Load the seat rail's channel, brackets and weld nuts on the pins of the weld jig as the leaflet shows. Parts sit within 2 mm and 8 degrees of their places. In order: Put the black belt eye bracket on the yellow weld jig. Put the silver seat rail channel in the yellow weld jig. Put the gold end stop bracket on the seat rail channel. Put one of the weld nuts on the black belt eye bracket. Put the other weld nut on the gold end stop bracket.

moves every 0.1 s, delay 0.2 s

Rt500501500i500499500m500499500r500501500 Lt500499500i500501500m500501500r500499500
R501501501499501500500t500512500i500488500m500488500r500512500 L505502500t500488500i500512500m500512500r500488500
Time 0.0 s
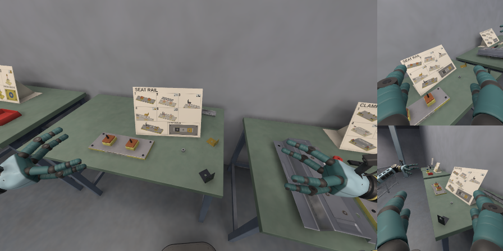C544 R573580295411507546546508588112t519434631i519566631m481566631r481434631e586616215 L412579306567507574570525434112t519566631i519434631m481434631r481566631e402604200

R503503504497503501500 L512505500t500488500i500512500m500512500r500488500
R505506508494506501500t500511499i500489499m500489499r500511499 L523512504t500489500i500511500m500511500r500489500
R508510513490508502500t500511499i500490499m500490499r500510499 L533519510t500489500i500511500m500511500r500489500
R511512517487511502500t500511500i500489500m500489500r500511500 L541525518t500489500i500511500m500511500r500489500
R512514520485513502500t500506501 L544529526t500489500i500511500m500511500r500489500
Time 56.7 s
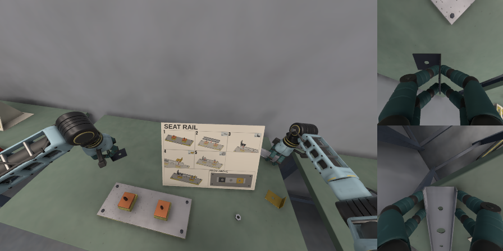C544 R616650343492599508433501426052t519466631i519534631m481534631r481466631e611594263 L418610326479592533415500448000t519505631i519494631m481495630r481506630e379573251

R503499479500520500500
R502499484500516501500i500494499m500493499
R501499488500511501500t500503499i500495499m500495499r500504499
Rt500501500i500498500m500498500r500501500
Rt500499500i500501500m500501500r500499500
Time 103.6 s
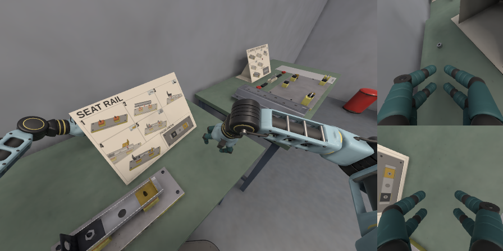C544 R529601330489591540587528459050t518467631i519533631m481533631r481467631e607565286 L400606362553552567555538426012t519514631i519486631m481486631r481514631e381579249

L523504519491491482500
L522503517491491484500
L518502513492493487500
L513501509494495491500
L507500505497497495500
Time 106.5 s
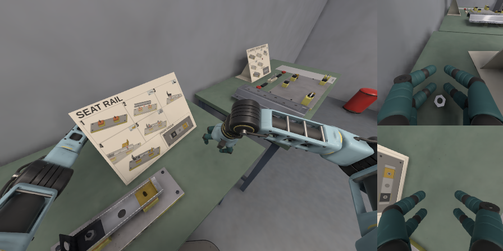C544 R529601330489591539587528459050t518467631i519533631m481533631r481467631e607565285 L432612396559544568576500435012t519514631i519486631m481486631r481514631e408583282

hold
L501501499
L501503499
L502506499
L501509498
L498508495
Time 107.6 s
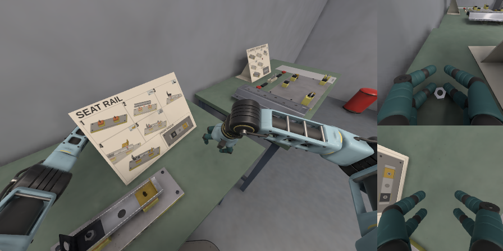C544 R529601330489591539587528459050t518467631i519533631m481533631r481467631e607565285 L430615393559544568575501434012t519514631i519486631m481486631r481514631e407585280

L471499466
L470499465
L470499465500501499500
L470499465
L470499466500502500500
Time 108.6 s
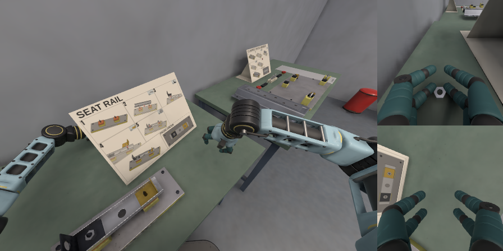C544 R529601330489591539587528459050t518467631i519533631m481533631r481467631e607565286 L405616365560544567574501433012t519514631i519486631m481485631r481514631e386587254

L470499466
L470499466500501500500
L470499466e489485479
L471499467500502500500e491484480
L474499470
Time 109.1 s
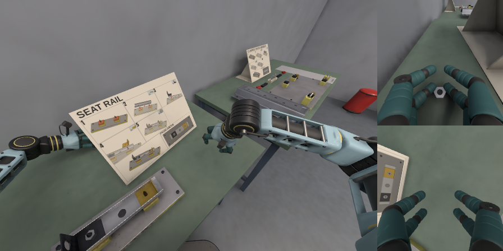C544 R529601330489591539587528459050t518467631i519533631m481533631r481467631e607565286 L392616351561543567574500433012t519514631i519486631m481485631r481514631e380583242

L478500474t500506500i500494500m500495500r500506500
L485499481t500509500i500491500m500491500r500509500
L491499488
L496496494499500501500
L499492497498500503500
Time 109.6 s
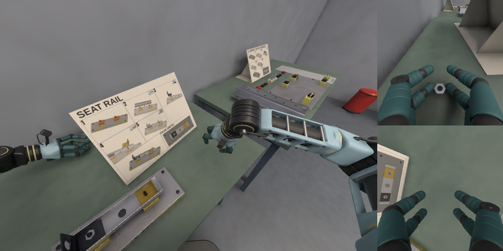C544 R529601330489591539587528459050t518467631i519533631m481533631r481467631e607565286 L382616340562543566573500432025t519521631i519480631m481480632r481520631e377577235

L500487498496501508500
L501484498494502513500
L500485498492504517500
L499487498491504519500
L498490498490504520500
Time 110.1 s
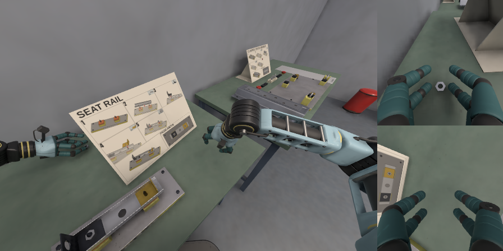C544 R529601330489591539587528459050t518467631i519533631m481533631r481467631e607565286 L381612339557553562572504430030t519523631i519477631m481477631r481523631e376571233

L498492497490505521500
L497494497490505520500
L498495497490505520500
L498496497489505520500
L498495497489506520500
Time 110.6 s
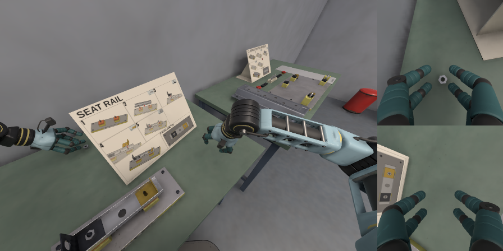C544 R529601330489591539587528459050t518467631i519533631m481533631r481467631e607565286 L379609338542576549564514424030t519523631i519477631m481477631r481523631e375567236

L498496497488506519500
L498497498488506519500
L499498498487507518500
L499498498487507518500
L499498498486507518500
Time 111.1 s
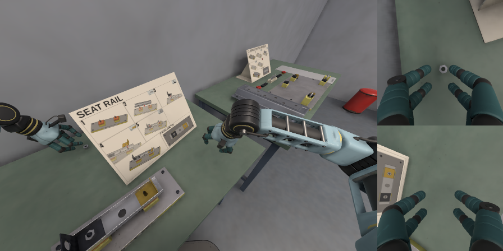C544 R529601330489591539587528459050t518467631i519533631m481533631r481467631e607565286 L377608337521592532552517416030t519523631i519477631m481477631r481523631e377569244

L499499498486507518500
L499499497486508517500
L499500497486508517500
L499500497486507516500
L499501498486507515500
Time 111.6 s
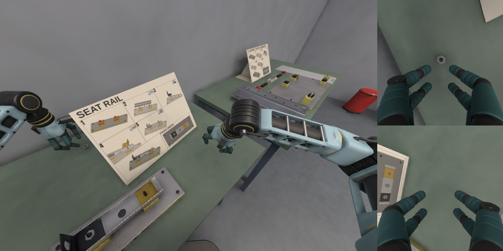C544 R529601330489591539587528459050t518467631i519533631m481533631r481467631e607565286 L375608336498599511539511408030t519523631i519477631m481477631r481523631e380571254

L500501498488505512500
L501500498491504509500
L501500498
hold
hold
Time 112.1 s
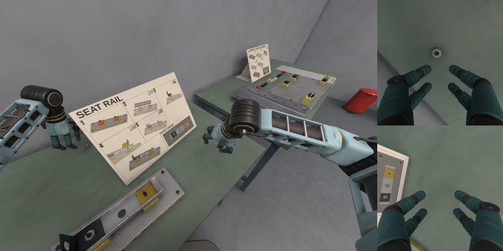C544 R529601330489591539587528459050t518467631i519533631m481533631r481467631e607565286 L374608335480598494530501405030t519523631i519477631m481477631r481523631e385571263

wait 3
L501500500
L501501500
hold
L501500499
hold
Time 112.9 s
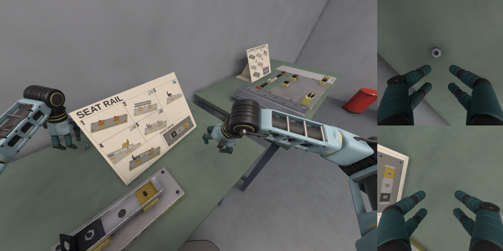C544 R529601330489591539587528459050t518467631i519533631m481533631r481467631e607565286 L374609335479598494529500404030t519523631i519477631m481477631r481523631e385571264

hold
L503503501
L506507503500499500500
L508513506499497500500
L508517506
L506517505500498501500
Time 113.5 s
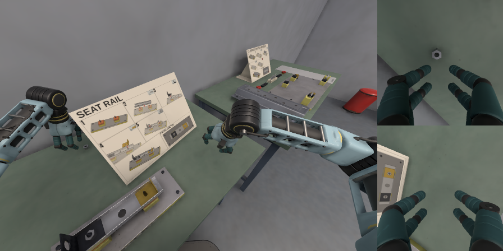C544 R529601330489591539587528459050t518467631i519533631m481533631r481467631e607565286 L375610336479598493530500405030t519523631i519477631m481477631r481523631e386572264

L504515502t500495500i500505500m500506500r500495500
L502511500
L501508499t500495500i500505500m500506500r500495500
Lt500499500i500501500m500502500r500499500
Lt500493497i500511496m500511496r500490496
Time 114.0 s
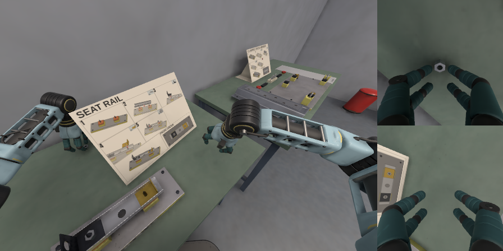C544 R529601330489591539587528459050t518467631i519533631m481533631r481467631e607565286 L377617338478597492532500405024t519520631i519480631m481480632r481520631e388575266

L501500499t500497500i500503500m500502500r500497500
Lt500494498i500509497m500509497r500491497
L501497498t500489496i500517493m500515493r500486494
L500495498t500487494i500521491m500518491r500483492
L500489499t500490496i500516493m500510495r500491496
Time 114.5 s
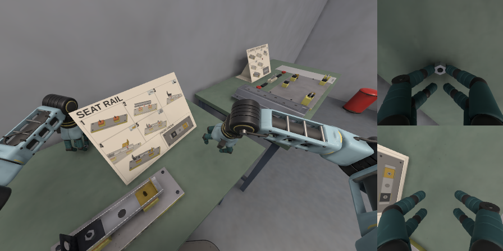C544 R529601330489591539587528459050t518467631i519533631m481533631r481467631e607565286 L377618338478597492532500405016t519516631i519484631m481487630r481513630e388575266

L500484499t500491497i500515494m500505498r500495498
L501481499t500492498i500513495m500504499r500496499
L501482499t500493498i500512496m500503499r500497499
L501487499t500493498i500511497m500502500r500498500
Lt500495498i500508497m500500501r500501500
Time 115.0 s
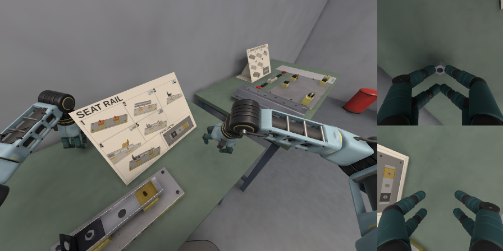C544 R529601330489591539587528459050t518467631i519533631m481533631r481467631e607565286 L377614338478597492532500405014t519515630i519485630m481494627r481507627e387574266

Lt500496499i500506498m500498501r500502501
Lt500498499i500505498m500497501r500504501
Lt500498500i500504499m500496501r500504502
Lt500499500i500503499m500495501r500504502
R501497499 L501497499t500498500m500497501e500495501
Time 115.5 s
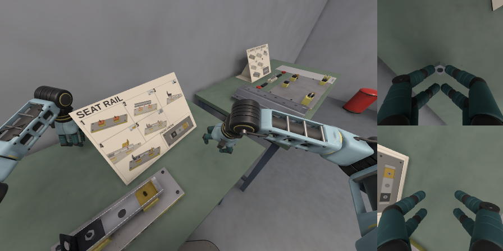C544 R529601330489591539587528459050t518467631i519533631m481533631r481467631e607565286 L377611338478597492532500405015t519516631i519484631m481492629r481510629e387573267

R501493499e500492500 L501492499e500491501
R501487499e500486500 L501486499e500486501
R500481499e499481501 L500481498t500498499i500502499m500499500r500502500e501482502
R500476499e499477501 L500476498t500499499e501477502
R500471499e499474501 L500471499m500498500e501474502
